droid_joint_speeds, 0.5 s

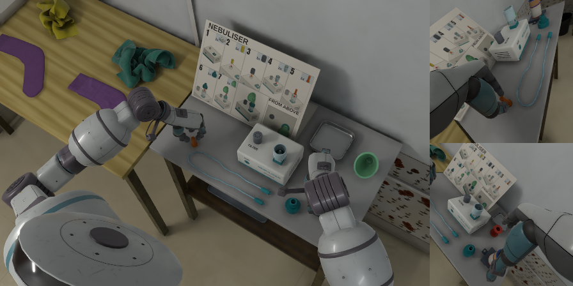R joints 72 35 -50 122 47 -86 31, 637 -13 1001, 0 0 -100, 82 58 0, 119, tips 21 -14 152, 30 130 154, 6 130 155. L joints 10 45 14 118 61 -71 -19, 536 428 833, 0 0 -100, -87 49 0, 6, tips 21 -39 153, 24 -77 154, 9 -54 93. Torso joints 479. Base. Camera 170 -289 2220, 26 41 -88, 74 -66 -9

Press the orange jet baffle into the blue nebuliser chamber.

[0.00, 0.00, 0.00, 0.00, 0.00, 0.00, 0.00, 0.00, 0.000, 0.000, 0.000, 0.000, 0.000, 0.000, 0.000, 0.000, 0.000, 0.00, 0.00, 0.00, 0.00, 0.00, 0.00, 0.00, 1.00, 0.002, -0.031, -0.009, 0.005, 0.030, -0.008, 0.002, 0.000, -0.007, 0.000, 0.000, 0.000, 0.000]
